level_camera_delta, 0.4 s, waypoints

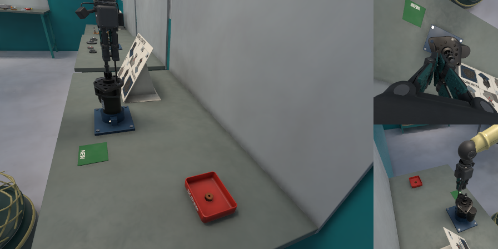R -244 183 691, 0 100 0, -47 0 88, 4. Base. Camera 464, 5 53 84, 100 -9 0

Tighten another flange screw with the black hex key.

R501500498501476501496 B500500500
